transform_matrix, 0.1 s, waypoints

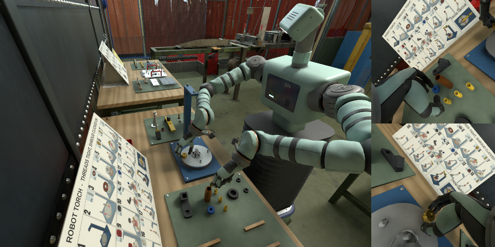R 583 3 60, 0 0 -100, 100 10 0, 32, tips 13 17 104, 20 61 105, 5 61 105. L 514 227 85, 0 0 -100, -98 -19 0, 12, tips 14 -22 90, 14 -56 91, 5 -37 62. Base. Camera 781 569 624, -28 -79 -55, -95 32 1
right matrix: -0.097 0.995 0.000 0.583 0.995 0.097 -0.004 0.003 -0.004 0.000 -1.000 0.060; gripper: 0.032; thumb: 0.013 0.017 0.104; index: 0.020 0.061 0.105; middle: 0.005 0.061 0.105
left matrix: 0.187 -0.982 -0.001 0.514 -0.982 -0.187 -0.003 0.227 0.002 0.001 -1.000 0.085; gripper: 0.012; thumb: 0.014 -0.022 0.090; index: 0.014 -0.056 0.091; middle: 0.005 -0.037 0.062
base: 0.000 0.000 0.000

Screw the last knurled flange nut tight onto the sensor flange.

right matrix: -0.135 0.991 0.001 0.583 0.991 0.135 0.004 0.003 0.004 0.001 -1.000 0.059; thumb: 0.012 0.017 0.104; index: 0.020 0.062 0.105; middle: 0.005 0.062 0.105
left gripper: 0.013; middle: 0.005 -0.036 0.062
base: 0.000 0.000 -0.001
